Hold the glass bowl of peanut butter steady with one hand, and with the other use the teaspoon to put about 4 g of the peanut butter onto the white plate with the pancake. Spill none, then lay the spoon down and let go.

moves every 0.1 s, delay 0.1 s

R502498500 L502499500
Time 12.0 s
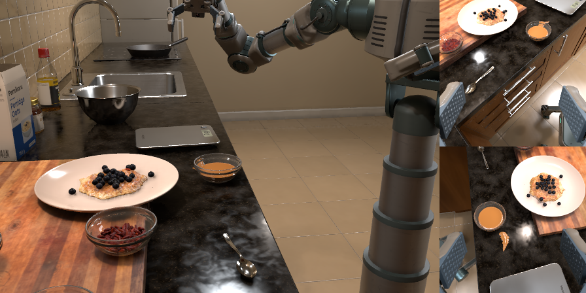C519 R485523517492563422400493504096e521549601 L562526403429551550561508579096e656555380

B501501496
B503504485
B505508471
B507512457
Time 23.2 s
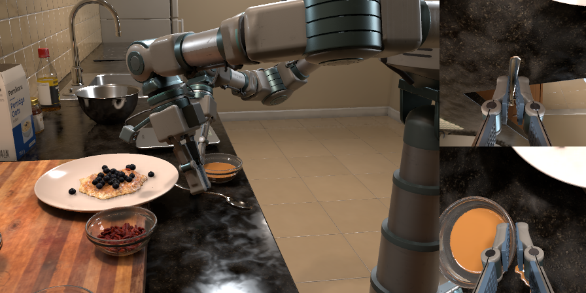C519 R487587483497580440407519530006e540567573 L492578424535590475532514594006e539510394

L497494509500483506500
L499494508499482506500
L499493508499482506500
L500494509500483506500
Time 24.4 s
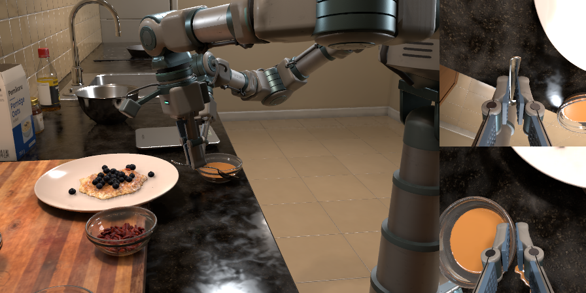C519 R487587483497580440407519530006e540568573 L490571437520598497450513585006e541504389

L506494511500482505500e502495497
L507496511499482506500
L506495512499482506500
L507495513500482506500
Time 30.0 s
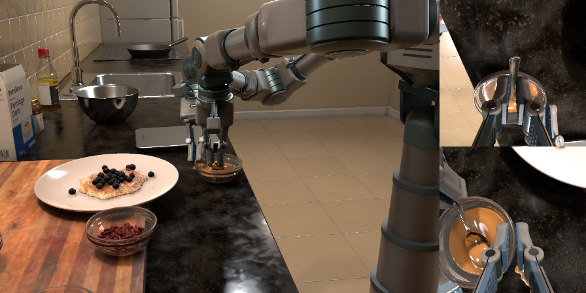C519 R487587483497580439407519530006e540568573 L499582467501599516400500505006e540507391

L501496499493500501500
L501497496496500501500
L501497495497500500500
L502497495498500500500
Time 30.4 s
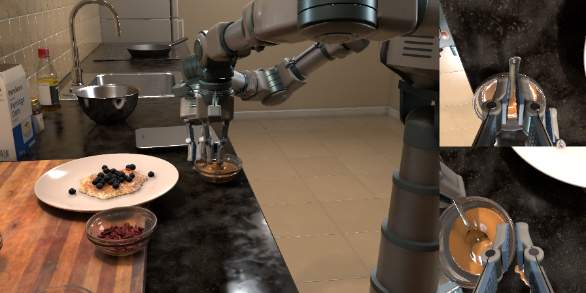C519 R487587483497580439407519530006e540568573 L499582467500600505400499505006e538503397

L501497497499500500500
L501498498
hold
hold
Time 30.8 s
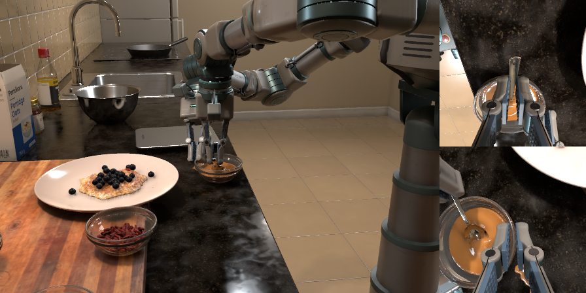C519 R487587483497580440407519530006e540568573 L499581466500600503400500505006e538503398

L502499498502500500500
L502499496504500500500
L501500494508500500500
L501502493513500499500
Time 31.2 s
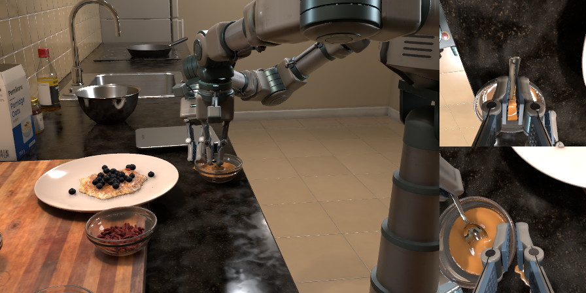C519 R487587483497580439407519530006e540568573 L499581465500600508400500505006e539503396

L502503493517500499500
L501502494518500499500
L501501495518500499500
L502500495518500499500
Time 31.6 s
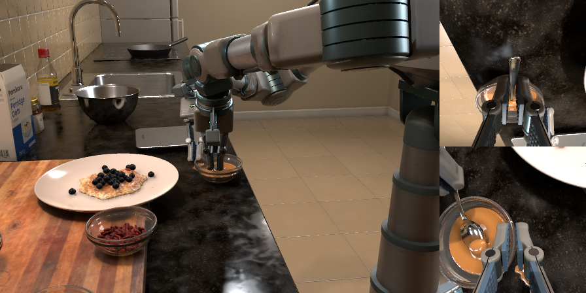C519 R487587483497580440407519530006e540568573 L499583462502595532400500505006e543510383

L502498496517500499500
L501495498515500500500
L501494500511500500500
L502494501508500500500
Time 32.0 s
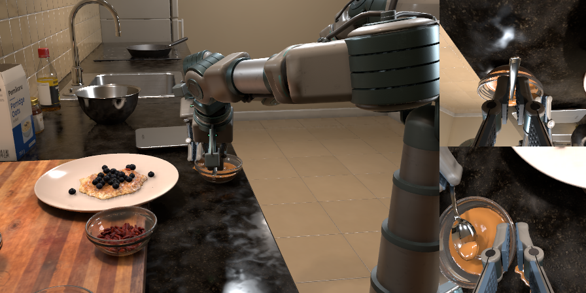C519 R487587483497580440407519530006e540568573 L499582461502585553400499505006e549519374

hold
hold
L501498499
hold
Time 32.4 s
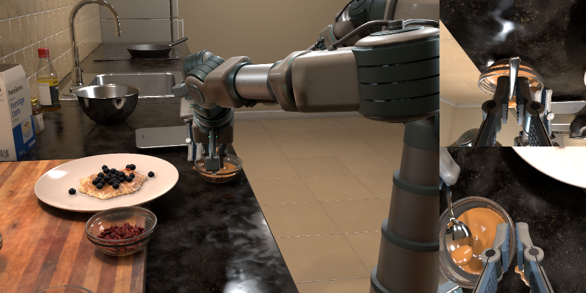C519 R487587483497580440407519530006e540568573 L499581462502582557400499505006e550521372

hold
hold
hold
L501500499497500500500
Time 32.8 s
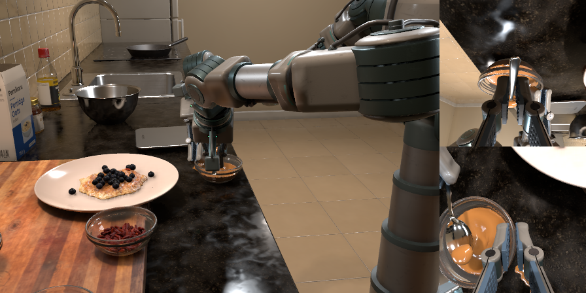C519 R487587483497580440407519530006e540568573 L499581461502582557400499505006e550521372

L501502499494500500500
L502502500489500501500
L502502501485500501500
L501499502483500501500
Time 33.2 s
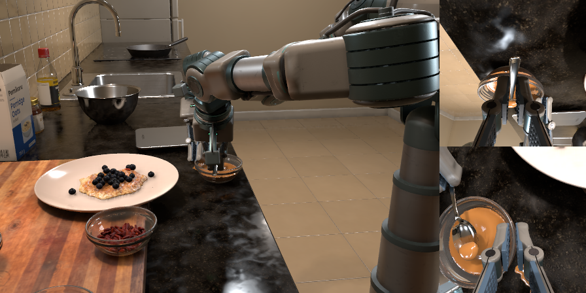C519 R487587483497580440407519530006e540568573 L499582461502587549400500505006e548518374

L501498503482500501500
L501497504482500501500
L501495504482500501500
L502494505484500501500
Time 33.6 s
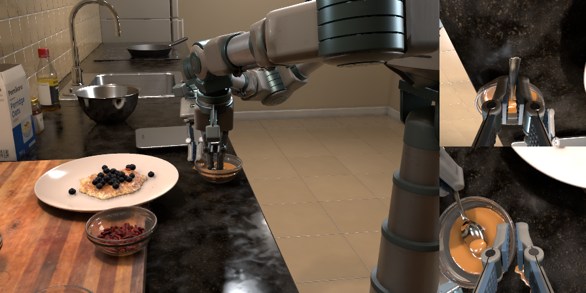C519 R487587483497580439407519530006e540568573 L499582463501598521400500505006e542509385

L502495505487500501500
L501498504493500501500
L501500502500500500500
L502501498507500500500
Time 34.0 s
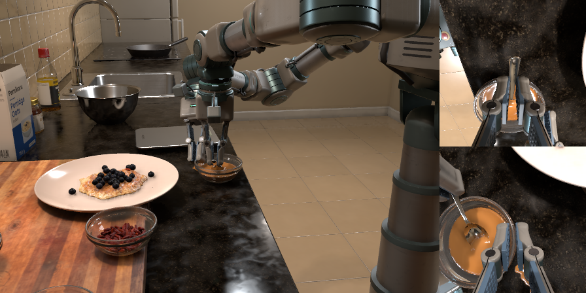C519 R487587483497579439407519530006e540568573 L499582466500600506400500505006e538504396

L502502496512500500500
L502502495516500499500
L502501494518500499500
L501500494519500499500
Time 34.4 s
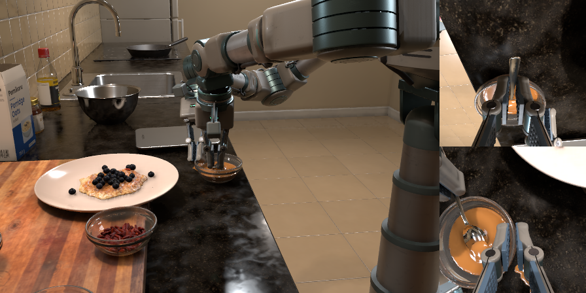C519 R487587483497580440407519530006e540568573 L499583464501597525400500505006e541509388

L501499494519500499500
L501497495517500499500
L502495496515500499500
L502494497511500500500
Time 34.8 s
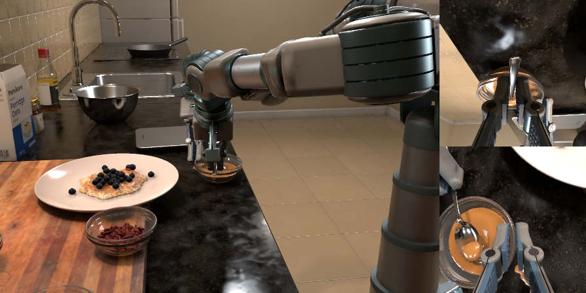C519 R487587483497580440407519530006e540568573 L499582462502587549400500505006e547518376

L501494499507500500500
L501496500
L501498499501500500500
hold
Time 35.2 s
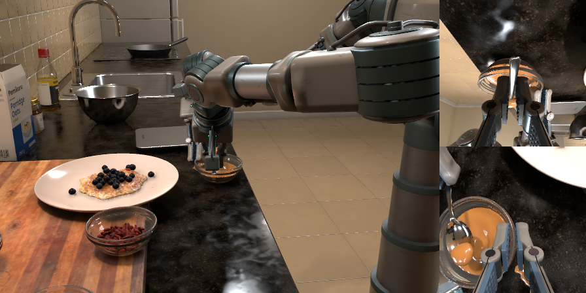C519 R487587483497580440407519530006e540568573 L499581462503582557400500505006e550522372

hold
hold
hold
hold
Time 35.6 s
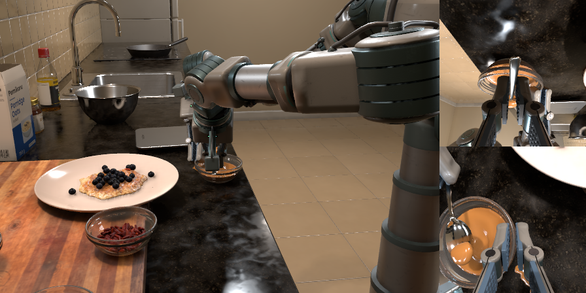C519 R487587483497580440407519530006e540568573 L499581461502582557400500505006e550522372

L502500500497500501500
L502502501494500501500e493490509
L501502502489500500500
L501501503485500500500
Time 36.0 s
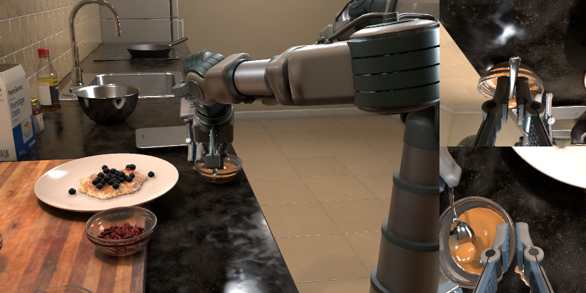C519 R487587483497580440407519530006e540567573 L499582462502586552400499505006e549520373

L501500504483500501500
L501498504482500502500
R502499500 L502496504482500501500
L502495505482500501500
